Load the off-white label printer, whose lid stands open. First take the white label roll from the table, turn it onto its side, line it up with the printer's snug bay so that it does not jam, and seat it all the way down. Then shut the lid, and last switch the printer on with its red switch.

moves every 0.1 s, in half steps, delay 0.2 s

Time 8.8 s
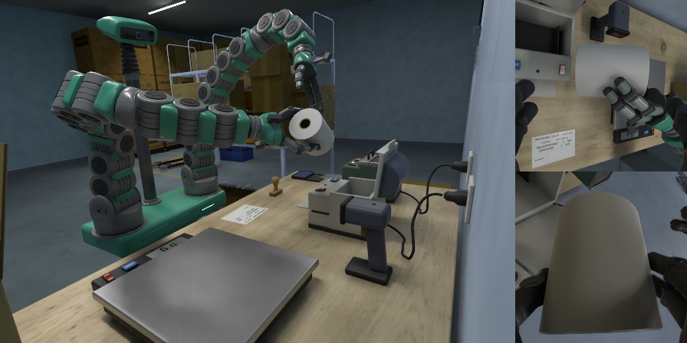C515 R531525441592515536484430569081t500450645i512547646m488548646e406499420 L535504463502581441451450429122t500570645i512431647m488431647e487459545

Re502498501
hold
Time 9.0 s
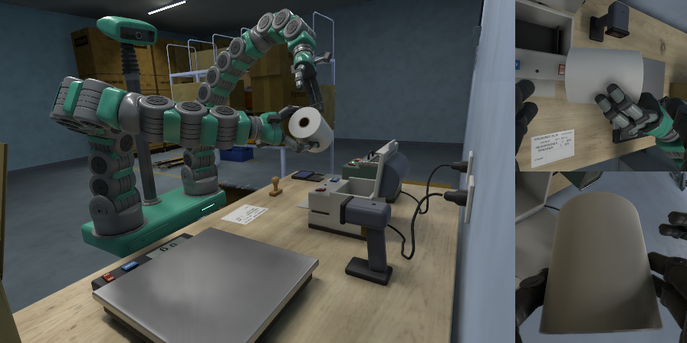C515 R531524446592511537481428567081t500450645i512547646m488547646e406501420 L535504463502581441452449429122t500570645i512431647m488431647e487459545

hold
L500508494t500496500i500503500m500503500
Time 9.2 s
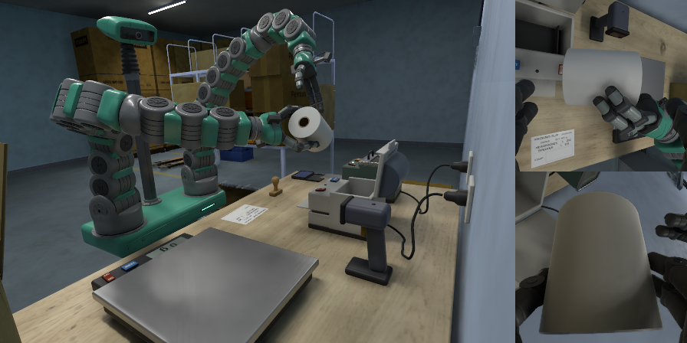C515 R531524447592509538481427566081t500450645i512547646m488547646e406501420 L535504463502581441452449429122t500570645i512431647m488431647e487459545

L501516485t500494501i500504501m500504501
L502530473t500484503i500512503m500512503
